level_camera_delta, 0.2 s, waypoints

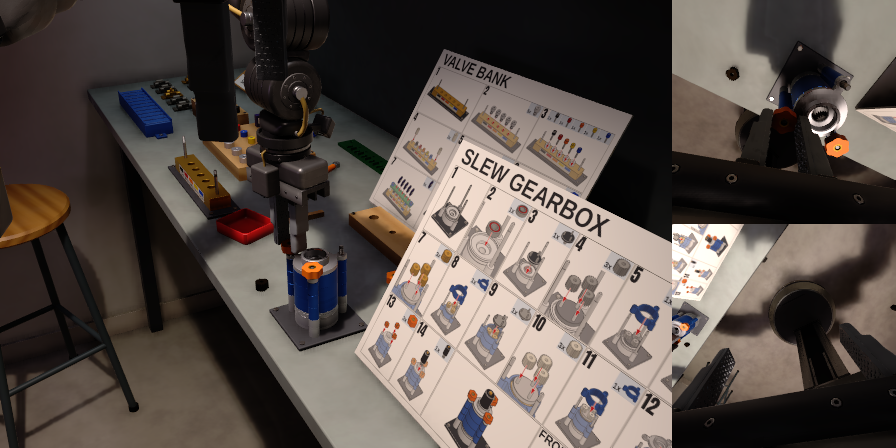R -56 123 425, 0 100 0, -16 0 -99, 110. L -67 448 832, 0 100 0, 68 0 -73, 25. Camera 567, -1 46 89, 100 1 0

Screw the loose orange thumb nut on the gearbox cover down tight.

R500500500 L500498500501558499475
